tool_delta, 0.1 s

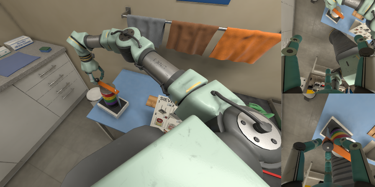R -282 464 473, 0 100 0, 91 0 -41, 39, tips 0 -27 147, 24 14 147, -24 14 147. L -298 -1 270, 0 100 0, 85 0 53, 142, tips 0 82 147, 71 -41 147, -71 -41 147. Base. Head -32 52. Camera 1531, 0 79 61, 100 0 0

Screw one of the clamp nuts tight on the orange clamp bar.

R500500500500500500498t500502500i498499500m502498500 L500500500 B500500500
